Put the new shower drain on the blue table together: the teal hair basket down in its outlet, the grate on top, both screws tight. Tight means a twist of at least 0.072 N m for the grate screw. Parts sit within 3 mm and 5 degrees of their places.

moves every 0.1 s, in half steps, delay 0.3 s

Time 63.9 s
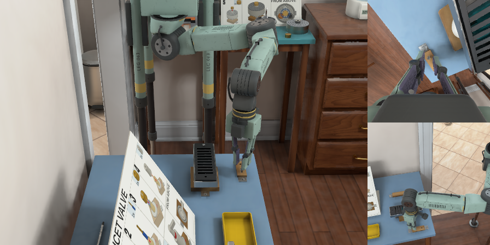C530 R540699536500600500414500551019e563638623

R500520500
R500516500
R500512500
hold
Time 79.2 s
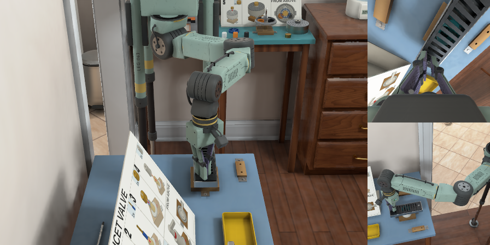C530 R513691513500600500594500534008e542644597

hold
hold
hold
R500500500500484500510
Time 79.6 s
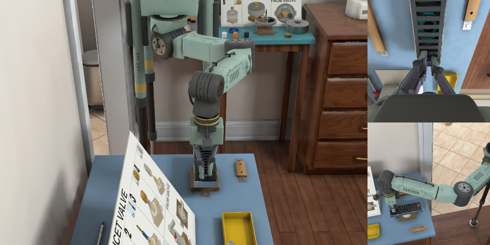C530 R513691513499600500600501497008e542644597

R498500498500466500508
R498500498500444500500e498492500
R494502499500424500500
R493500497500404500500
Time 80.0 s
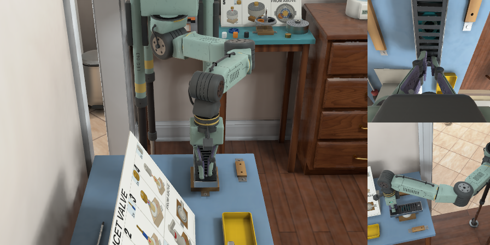C530 R514691513500600500600500509013e542644597

R493500495500388500500e493492495
R495500495500380500500
R497500495500378500500e493488497
R499500494500380500500
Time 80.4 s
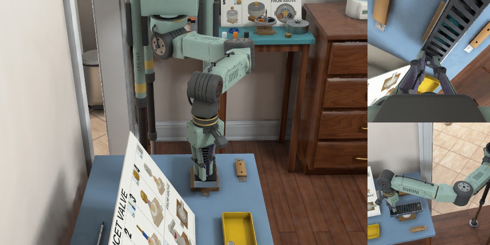C530 R512691512500600500573500568016e541643597

R499500494500382500500e490488494
R501500494500380500500
R503498493500382500500
R503500493500380500500e493492497
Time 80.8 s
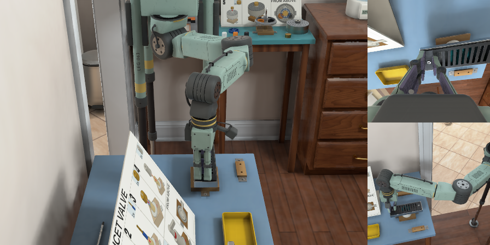C530 R512691511500600500493500600016e540641596

R503500495500378500500
R505498497500382500500e496490501
R507500496500380500500
R508500498500380500500e499488504
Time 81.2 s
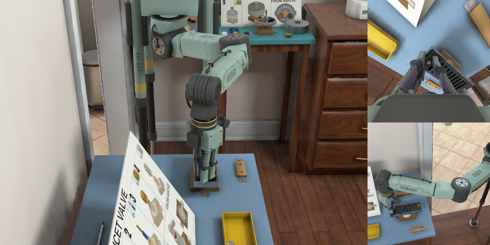C530 R512691510501600500420500560016e539639595

R506500501500382500500e501488506
R509500502500380500500
R507502503500380500500e504490509
R505500505500380500500
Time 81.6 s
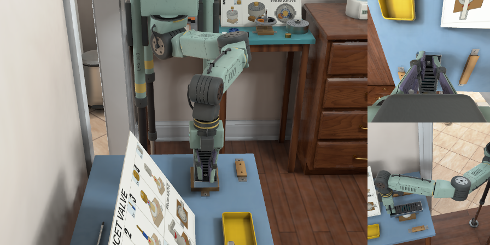C530 R514691509500600500403501476016e538637596

R503498505500380500500
R501500506500380500500e504486509
R501500506500382500500
R500500508500380500500e502480510
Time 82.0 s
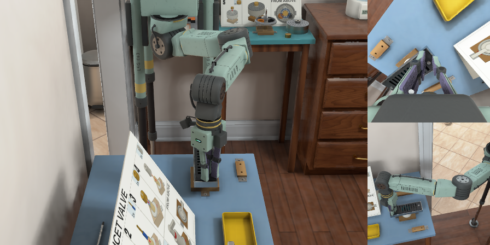C530 R515691510500600501457500410016e539636597

R500500508500384500500e502480510
R499500506500398500500e502484508
R498498502500422500500
R498500500500456500500
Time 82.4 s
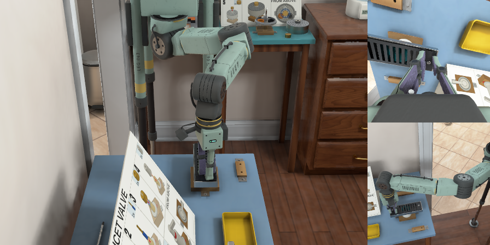C530 R515691512500600500540500408016e539632599

R498500500
R500500500500498500500
R500500500
R500500500500502500484
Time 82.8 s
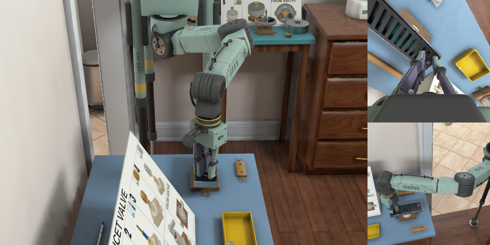C530 R515691512500600500571500429016e539631599

R500500500500514500500
R502500500500532500500
R502500498500556500500e500504498
R501500496500576500500
R501500494500594500500
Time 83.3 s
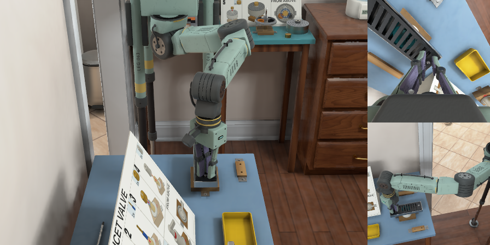C530 R515691512500600500566500425009e539631599

R501500494500610500500e499514494
R499500494500618500500
R498500492500618500500e497514495
R497500495500622500500e497512495
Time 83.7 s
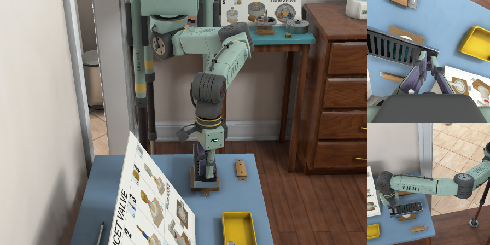C530 R515691511500600500511500401008e539634598

R495500495500620500500
R495500495500622500500e497510495
R493500497500620500500
R494500499500618500500e500508498
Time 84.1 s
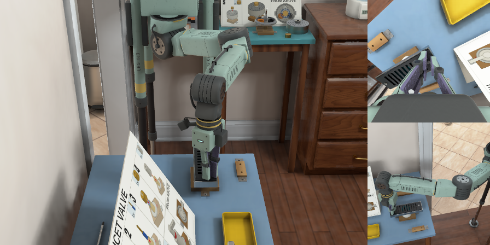C530 R515691510500600500431500427008e538637596

R494500499500620500500
R494500501500622500500e502508500
R495500503500622500500
R495500505500620502500e504506499
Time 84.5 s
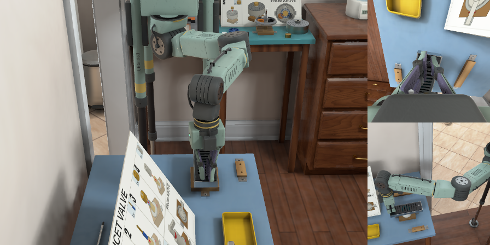C530 R513691509501600500400501506008e538639595

R495500505500618500500
R497500507500618500500e507506503
R499500506500620500500
R499500506500622500500e507506503
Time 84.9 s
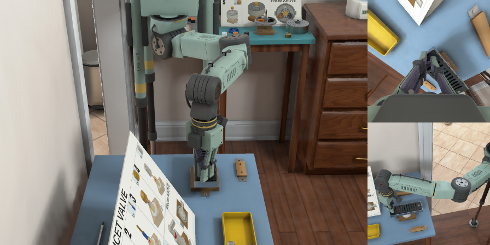C530 R512691510500600500441500581008e539640596

R501500506500618500500
R503500505500620500500e504502501
R505500505500620500500
R505500505500622500500
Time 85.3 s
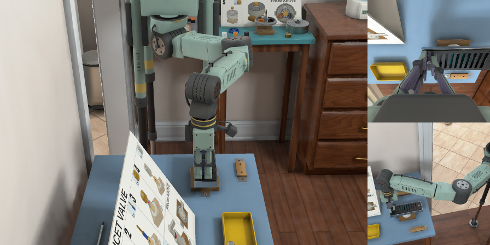C530 R512691511500600500524500597008e541642596

R507500503500618500500e504506501
R504500501500602500500
R504500501500578500500
R502500500500544500500
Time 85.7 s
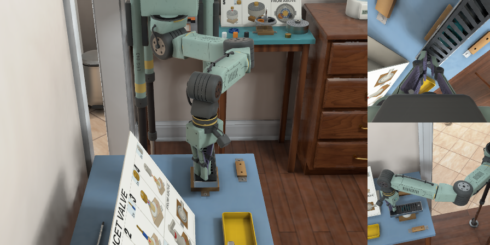C530 R513691512500600500590500543008e542644597

R500500500500516500500
R500500500
hold
R500500500500498500510
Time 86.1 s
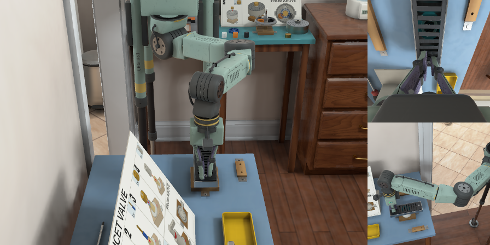C530 R513691513499600500600501498008e542645597

R498500500500486500508
R498500500500468500500e498490498
R498500498500446500500
R496500499500424500500
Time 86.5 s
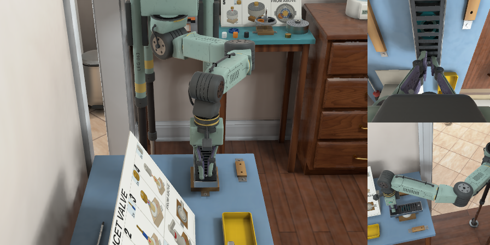C530 R513691513500600500600500499011e542645597

R495500497500404500500e495494497
R493500497500388500500
R495500495500384500500e493490497
R497500495500382500500
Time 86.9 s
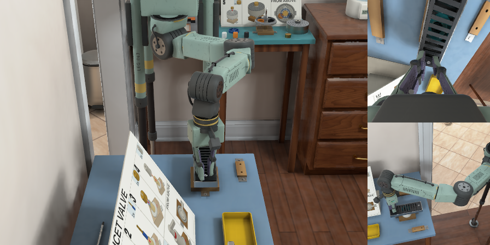C530 R513691512500600500590500543016e542643597

R499500494500380500500e493492495
R499502494500380500500
R501500494500378500500e493490497
R503500493500378500500
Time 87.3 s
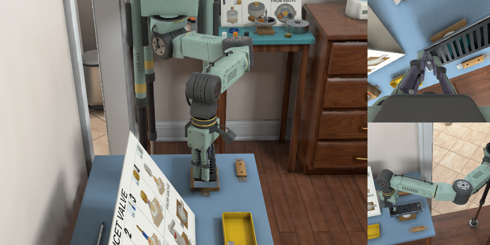C530 R512691511500600500527500596016e540642596

R503500493500380500500e493490497
R503500495500380500500
R505500497500382500500e496490499
R507500496500382500500
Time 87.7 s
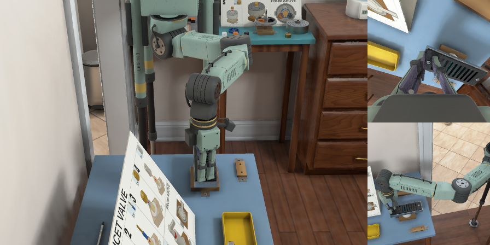C530 R512691510500600500443500582016e539640595

R508500498500382500500e498490502
R506500501500382500500e501490504
R509500502500380500500
R507500503500378500500e504490507
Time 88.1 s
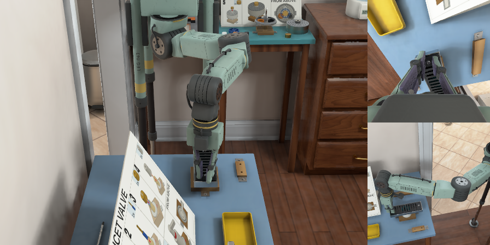C530 R513691509500600500400500509016e538638595

R505500505500380500500
R503500505500378500500e504486509
R501500506500380500500
R501500506500382500500e502482510
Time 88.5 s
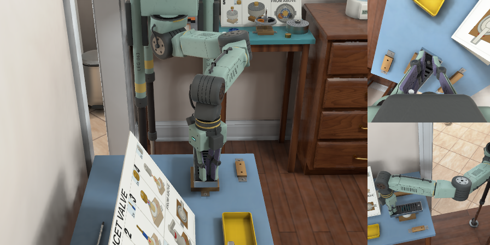C530 R515691510500600500429500429016e539636596

R501502506500382500500
R500500508500386500500
R497500507500400500500e502484508
R499500504500420500500
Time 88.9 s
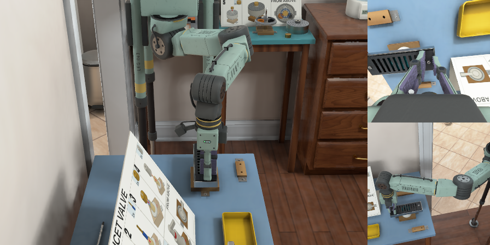C530 R515691511500600500509500400016e539633598

R498500502500456500500
R500500500
hold
hold
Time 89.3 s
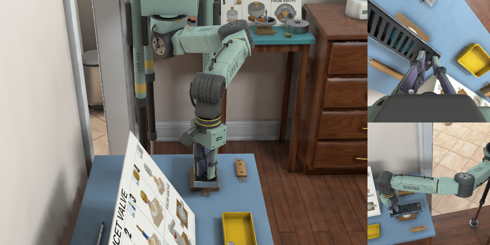C530 R515691512500600500569500427016e539631599

R500500498500514500484
R502500498500532500500
R502500498500556500500e500506498
R502500498500576500500
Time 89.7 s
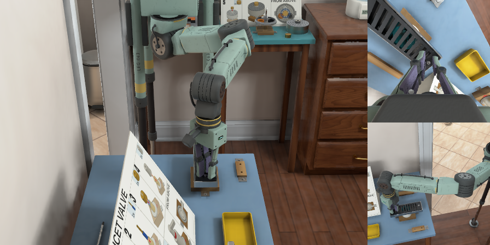C530 R515691512500600500570500428016e539631599

R503500495500598500500e499510494
R501500494500610500500
R501500494500616500500
R498500492500618500500e496514493
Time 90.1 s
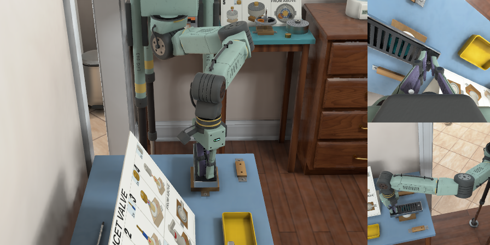C530 R515691511500600500531500405008e539633598

R497500495500620500500e497508495
R497500495500620500500
R495500495500622500500e497512495
R493500497500618500500
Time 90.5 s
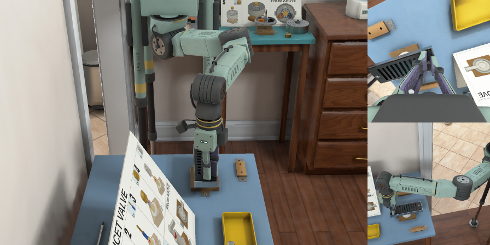C530 R515691510500600500449500414008e539636597

R493500497500620500500e498506498
R494500499500622500500
R494500501500622500500e502506500
R495500503500620500500
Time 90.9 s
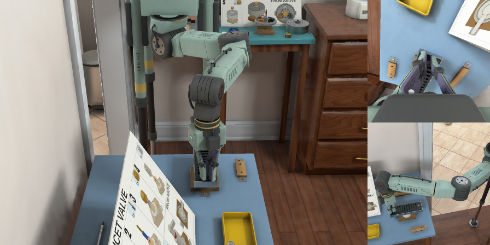C530 R514691509500600501401500484008e538639595

R495500503500620502500e505508503
R495500505500618502500
R497500505500618500500e504506501
R497500507500620500500
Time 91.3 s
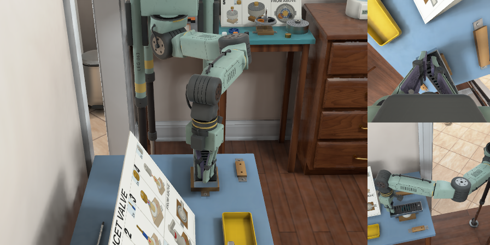C530 R512691510501600500425500567008e539640595

R499500506500622500500e507504505
R501500506500618500500
R503500505500620500500e507506505
R503500505500622500500
